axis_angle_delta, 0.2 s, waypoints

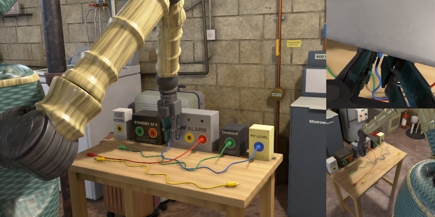R 737 7 65, 7 2 -100, 22 -98 0, 13. Camera -329 -994 507, 70 68 -22, 69 -72 -5

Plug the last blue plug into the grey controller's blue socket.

position: 0.7 0.1 0.0; rotation: -0.53 -0.84 -0.05 0.3; gripper: 0.0
